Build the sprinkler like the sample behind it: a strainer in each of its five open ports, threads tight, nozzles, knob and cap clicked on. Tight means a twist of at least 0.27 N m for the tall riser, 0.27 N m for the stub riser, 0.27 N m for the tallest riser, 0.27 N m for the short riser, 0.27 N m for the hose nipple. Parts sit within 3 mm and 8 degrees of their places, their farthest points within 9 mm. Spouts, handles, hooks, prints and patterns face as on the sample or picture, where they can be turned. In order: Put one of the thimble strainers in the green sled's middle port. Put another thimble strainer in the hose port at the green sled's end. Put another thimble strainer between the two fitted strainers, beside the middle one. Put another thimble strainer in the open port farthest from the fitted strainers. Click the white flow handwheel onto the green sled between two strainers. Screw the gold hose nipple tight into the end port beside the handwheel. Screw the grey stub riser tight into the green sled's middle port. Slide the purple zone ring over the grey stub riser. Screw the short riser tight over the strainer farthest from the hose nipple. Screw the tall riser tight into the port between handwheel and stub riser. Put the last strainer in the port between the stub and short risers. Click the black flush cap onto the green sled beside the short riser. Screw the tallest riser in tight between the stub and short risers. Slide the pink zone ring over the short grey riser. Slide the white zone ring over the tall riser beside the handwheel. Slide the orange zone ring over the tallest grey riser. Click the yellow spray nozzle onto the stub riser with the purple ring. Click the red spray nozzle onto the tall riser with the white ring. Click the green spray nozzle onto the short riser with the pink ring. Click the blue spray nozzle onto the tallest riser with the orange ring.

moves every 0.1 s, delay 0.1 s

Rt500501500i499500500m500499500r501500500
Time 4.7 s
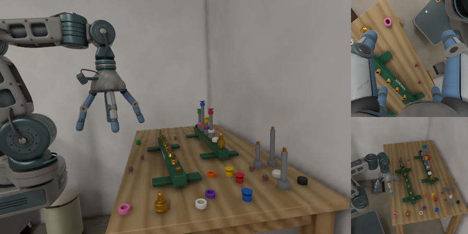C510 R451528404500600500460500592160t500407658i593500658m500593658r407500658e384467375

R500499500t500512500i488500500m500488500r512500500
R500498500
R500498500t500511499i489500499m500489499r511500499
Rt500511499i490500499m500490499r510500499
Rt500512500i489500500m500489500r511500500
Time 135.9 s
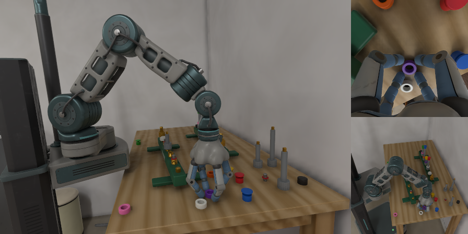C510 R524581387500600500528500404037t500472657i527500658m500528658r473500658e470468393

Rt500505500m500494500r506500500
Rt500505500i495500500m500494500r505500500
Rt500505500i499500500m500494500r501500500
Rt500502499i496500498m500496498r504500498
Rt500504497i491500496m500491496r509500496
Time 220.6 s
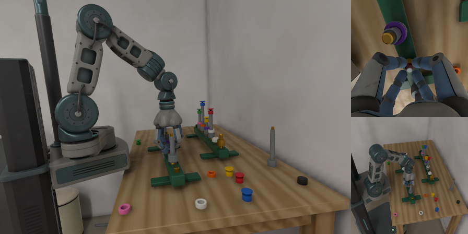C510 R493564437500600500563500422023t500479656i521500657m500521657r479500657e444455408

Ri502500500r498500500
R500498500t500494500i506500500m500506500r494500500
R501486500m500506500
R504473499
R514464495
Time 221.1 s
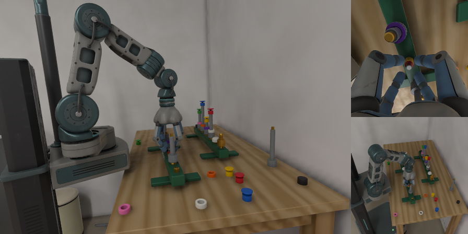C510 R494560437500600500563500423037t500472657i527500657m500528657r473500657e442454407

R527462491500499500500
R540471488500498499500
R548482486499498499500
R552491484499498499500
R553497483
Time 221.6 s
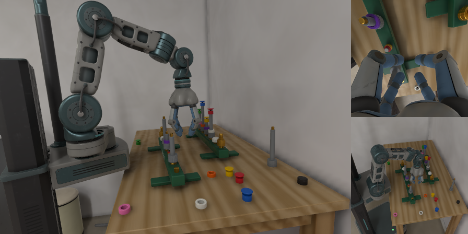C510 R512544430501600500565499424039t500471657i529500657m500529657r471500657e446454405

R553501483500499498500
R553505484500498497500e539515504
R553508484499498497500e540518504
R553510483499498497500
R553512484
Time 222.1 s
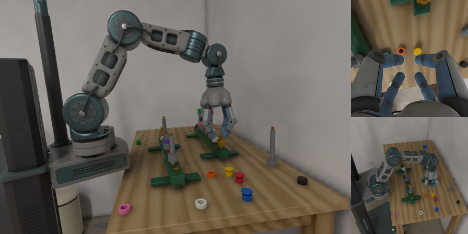C510 R540546420504600500568497426039t500471657i529500657m500529657r471500657e468461407

R553513484500498498500
R552514484500498497500
R552516485500498497500
R551517485500498498500
R551519485500498498500e543533501
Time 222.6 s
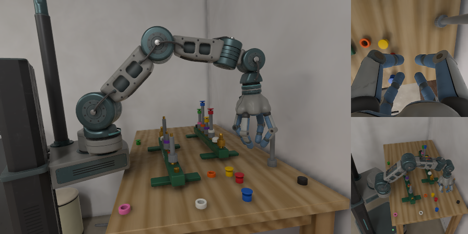C510 R568553410506600500570496429039t500471657i529500657m500529657r471500657e491473406

R551521485499498497500e541539502
R550522485
R546523486500499497500
R541525488500498497500
R527525492
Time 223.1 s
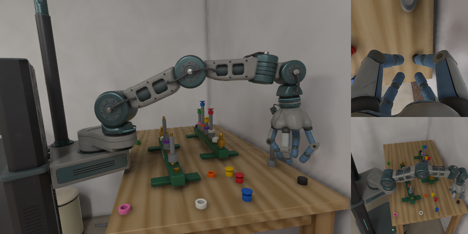C510 R594565400509600501572494431039t500471657i529500657m500529657r471500657e515494407

R513523498
R505513499
hold
R501501500
hold
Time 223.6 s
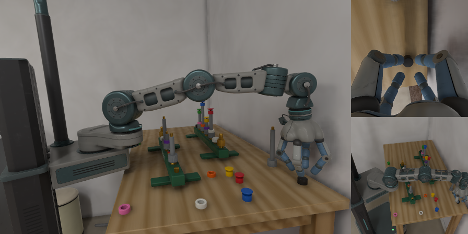C510 R599572398510599500573493432039t500471657i529500657m500529657r471500657e521504408

R500501500
R500507499
R499515499
R499519500
R500517500
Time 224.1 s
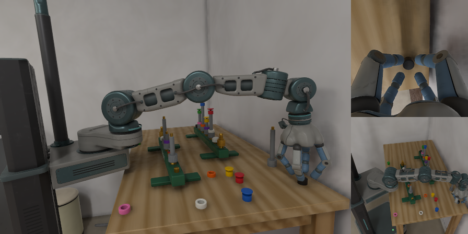C510 R599578398510599500572493431039t500471657i529500657m500529657r471500657e521506408

R500510500
hold
hold
Rt500503500i495500500m500495500r504500500
hold
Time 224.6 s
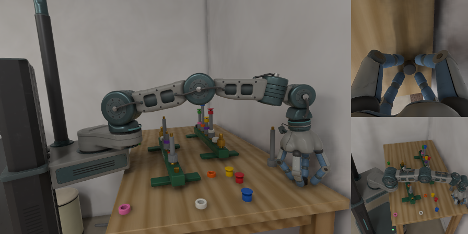C510 R599580398510599500573493432039t500471657i528500657m500529657r472500657e522506408

R500500500t500503500
Rt500503500i495500500m500495500r504500500
Rt500503500i495500500m500495500r504500500
Rt500503500i495500500r504500500
Rt500503501i500500499m500498500r499500500
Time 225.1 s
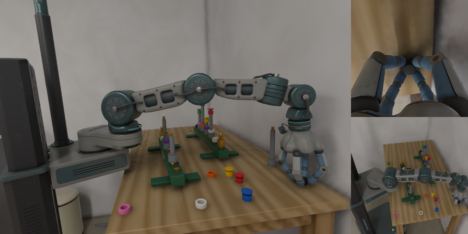C510 R599580398510599500572493432026t500477657i521500658m500522658r477500657e522507408

Rt500501501i501500500m500501500r499500500
Rt500502499i493500497m500493497r506500497
Rt500505497i487500495m500487494r512500495
Rt500508495i483500492m500483492r516500493
Ri485500493m500485493
Rt500508496
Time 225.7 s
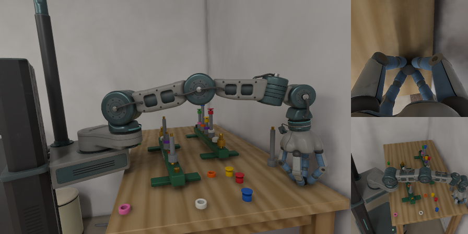C510 R599580398510599500573493432023t500478656i520500657m500520657r478500657e522507408

hold
hold
R493491500500497500500e493492494
R484481500500493500500
R471477498500488500500
R461478500500484500500
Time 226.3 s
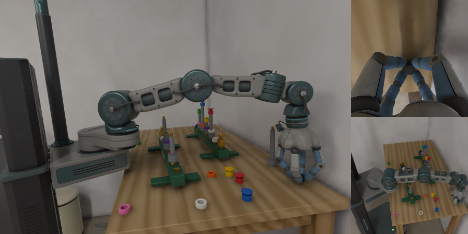C510 R594575398510599501577492437023t500478656i520500657m500520657r478500657e515498404

R456480500501482501500
R455482499501482501500
R455484499500482501500
R455484500500481501500e461475490
R455485500501481501500e462480489
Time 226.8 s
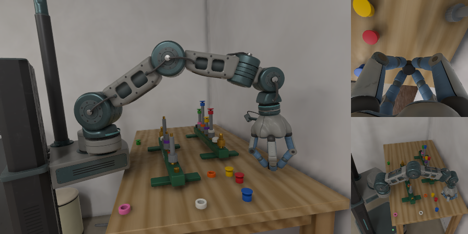C510 R573566399510599503592492462023t500478656i520500657m500520657r478500657e497483399

R456486500501481501500
R456487500500481501500
R456487500500481501500
R456487499501482501500
R456488499501482501500
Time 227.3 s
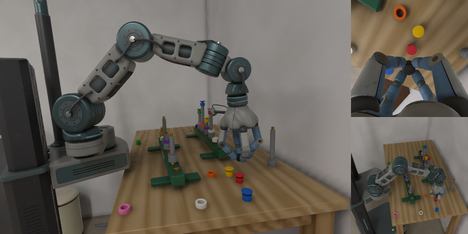C510 R549558400508599506600492497023t500478656i520500657m500520657r478500657e475471396

R456489500500481501500
R456489500500481501500
R456490500500482501500
R457491499500482501500
R457492500500481501500
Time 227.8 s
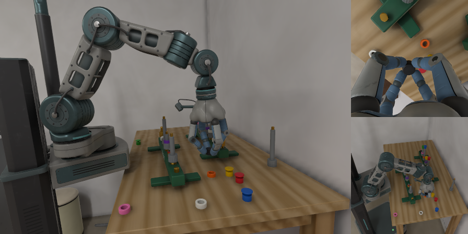C510 R525552401506599509595492531023t500478656i520500657m500520657r478500657e454461396

R457493500500481501500
R459496499500483501500
R500500500500500500500
hold
hold
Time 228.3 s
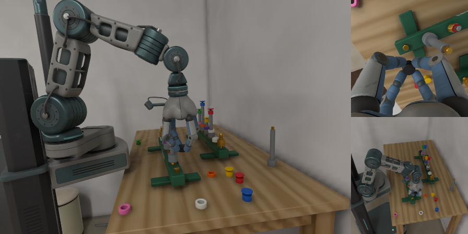C510 R508549401504599510584491553023t500478656i520500657m500520657r478500657e440456396

hold
hold
hold
R500500500500499500500
R495501499500497500500
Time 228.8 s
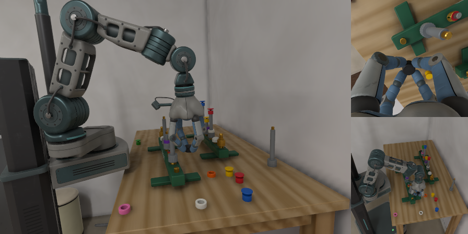C510 R511550401503599510586492550023t500478656i520500657m500520657r478500657e442457396

R490503498500492500500e496495499
R485506498500488501500
R481507500500486501500
R480508501500486501500
R483507502500489500500
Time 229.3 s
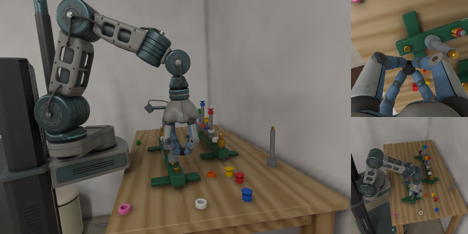C510 R504552401501599510577493564023t500478656i520500657m500520657r478500657e439455396

R490505502500494500500
R496502501
R499500500500499501500
Re506491504
R501500500500500500500
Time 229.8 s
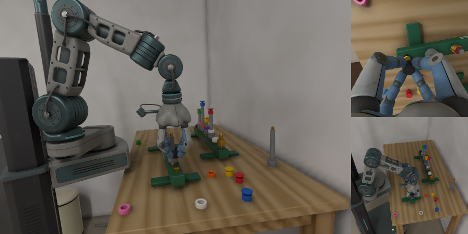C510 R499554402500599510569493572022t500478656i520500657m500520657r478500657e437455397

R502504502
R499513501
R500522501
R502524501
R501518500
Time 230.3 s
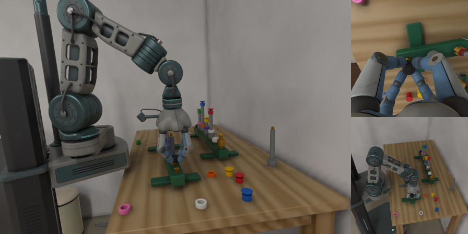C510 R500560402499599510569493572022t500478656i520500657m500520657r478500657e442453397

R500513500
R500510500
R500506500
Ri485499493r514499494
hold
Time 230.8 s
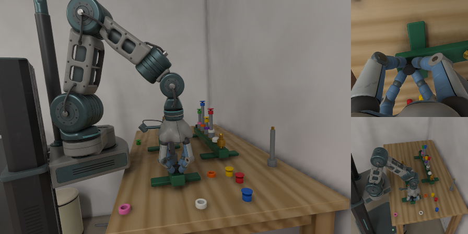C510 R500567402499599510569493572022t500478656i520500657m500520657r479500657e447454397

hold
Rt500505498i489499495m500490496r510499496
Rt500502500i497500499m500497499r503500499
Rt500499500i501500500m500501500r499500500
Rt500497500i503500500m500503500r497500500
Rt500495500i504500500m500505500r495500500
Rt500496500
Rt500499500i505500500m500505500
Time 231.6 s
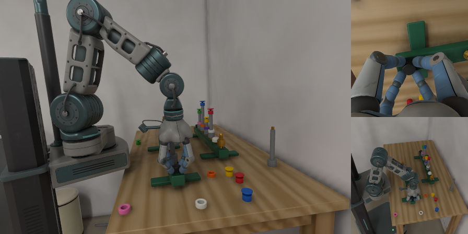C510 R500567402500599510569493572029t500475657i523500657m500523657r475500657e447454397

Rt500499500i505500500m500504500r498500500
R500499500
R500494500497500499500t500498501m500502500
R500489500494500499500r499500500
R499488501493500500500
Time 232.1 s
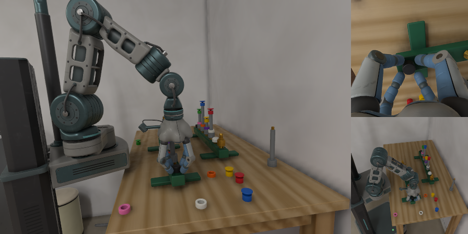C510 R500566402500600508569494572037t500472657i528500657m500528657r472500657e446453397

R500490501494500500500
R500494500496500500500
hold
R500500500
Rt500505500i495500500m500495500r504500500
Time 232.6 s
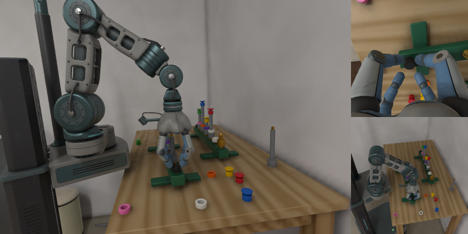C510 R500562402500600500569500572039t500471658i529500657m500529657r471500657e443452399

hold
Rt500505500i495500500r504500500
Rt500505500i495500500m500495500r505500500
Rt500505500i495500500m500495500
Rt500505500i495500500m500495500r505500500
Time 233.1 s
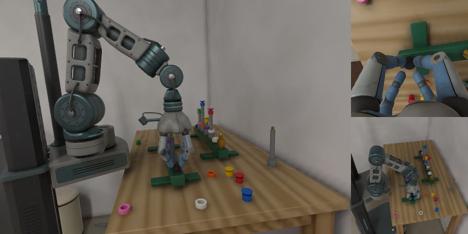C510 R500562402500600500569500572027t500477658i523500657m500524657r476500657e443452399

Rt500505500i495500500m500495500r505500500
Rt500505500i495500500m500495500r505500500
Rt500505500i495500500m500495500r505500500
Rt500506500i495500500m500495500r505500500
Rt500506500i495500500m500495500r505500500
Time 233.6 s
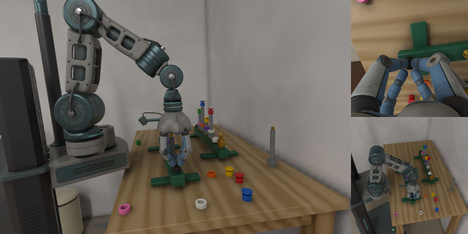C510 R500562402500600500569500572012t500485658i516500658m500516657r483500657e443452399

Rt500506500i495500500m500495500r505500500
Rt500506500i495500500m500495500r505500500
Rt500505499i494500499m500495500r506500500
Ri493500498m500494499r507500499
R500503500t500505498i495500498m500496498r505500498
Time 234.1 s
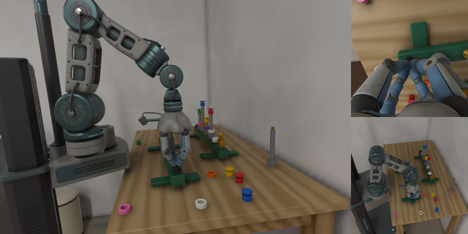C510 R500562402500600500569500572002t500490659i512500659m500511659r487500659e443452399

R500507500t500507497i491500496m500492496r508500496
R500509500
R500512500t500510495i488500494m500490495r511500494
R500514500
R500516500
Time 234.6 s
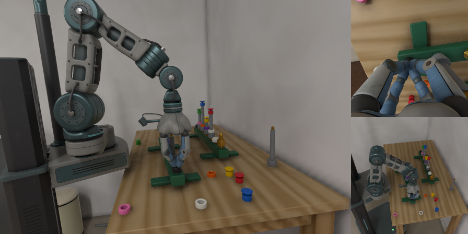C510 R500562402500600500569500572000t500492659i512500659m500510658r488500659e444452399

R500517500
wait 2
R500507500t500508496m500491495r510500494
R500499500t500502498i494500496m500497497r505500496
R500497500t500492499i504500498m500507499r496500498
Rt500486499i510500498m500512499r490500499
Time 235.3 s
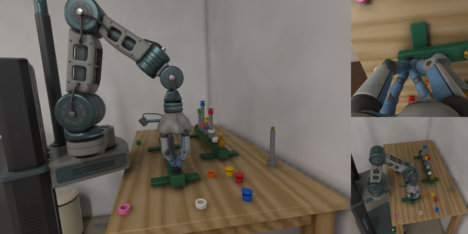C510 R500562402499600500569501572000t500491659i512500659m500510658r488500658e443453399

Ri510500499m500511500
hold
hold
R500486500t500498500i503500500m500504500r496500500
R501473500r497500500
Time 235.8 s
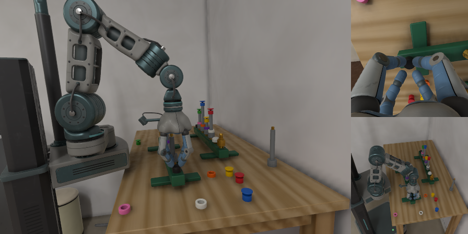C510 R500562402500600500569500572025t500477658i522500657m500522657r478500657e443452399

R504468502500499500500
R511469504500498500500
R526474510500495500500
R540480516500491501500
R549484520500490501500
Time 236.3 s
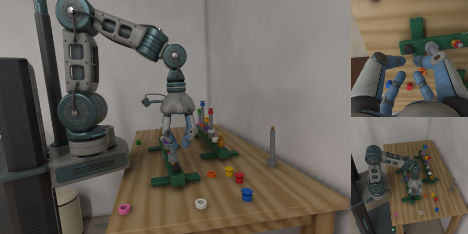C510 R505546404501600500566500575030t500476658i524500657m500525657r476500657e439451400

R552486521500490500500
R551488520500489499500
R551490520500489499500e544512513
R551490521500490500500
R551491521500490500500
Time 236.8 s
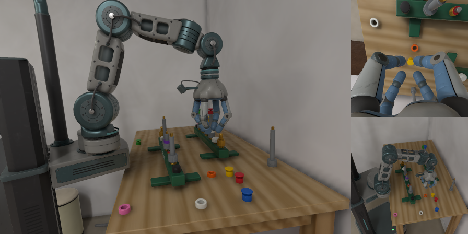C510 R533538413500600500550500587030t500476658i524500657m500525657r475500657e464455405

R552492521500489499500
R552493521500489499500
R552493520500489499500
R552494521500489499500
R553496521500490499500
